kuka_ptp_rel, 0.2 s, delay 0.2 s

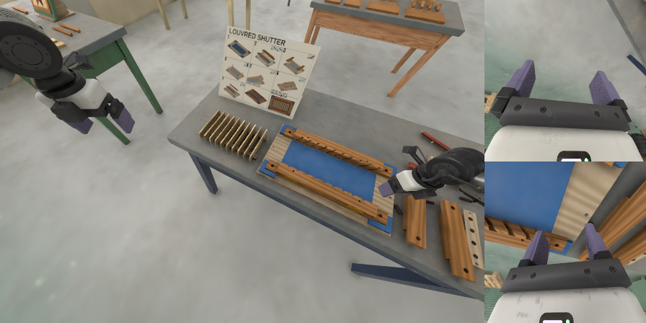R joints 92 87 -103 110 -94 80 22, 396 -508 76, 0 0 -100, 3 -100 0, 62. L joints 117 56 -102 102 107 -97 45, 501 323 290, 0 0 -100, 0 -100 0, 94. Torso joints 308. Base. Head -1 61. Camera 226 -1 587, 49 -1 -87, -2 -100 0

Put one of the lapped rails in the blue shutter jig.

R: PTP_REL {A1 -1.46, A2 1.17, A3 0.46, A4 -5.94, A5 0.84, A6 -1.14, A7 3.37}
